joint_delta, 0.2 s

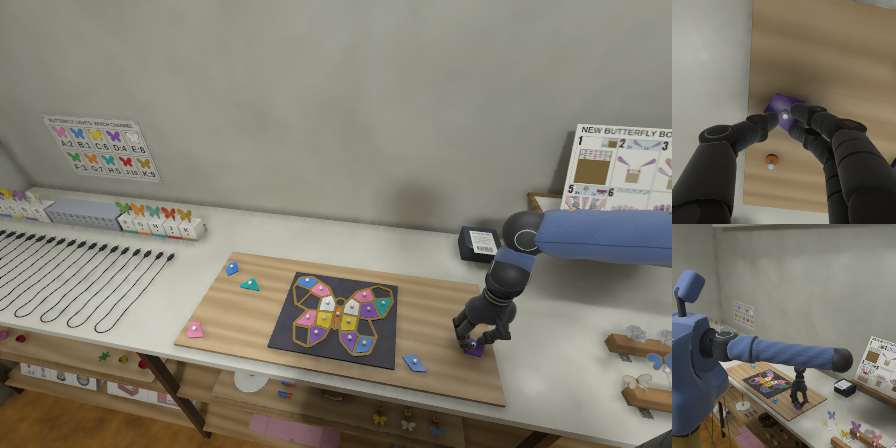R joints 91 84 -116 128 -70 -15 63, 452 -515 40, 0 0 -100, 37 93 0, 13, tips 0 -18 176, 15 17 178, -15 17 178. Torso joints 780. Head -17 38. Camera 136 -35 787, 75 -23 -62, -29 -96 -1

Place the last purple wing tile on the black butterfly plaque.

R499500500499502499498498t500502500i500498500m500498500
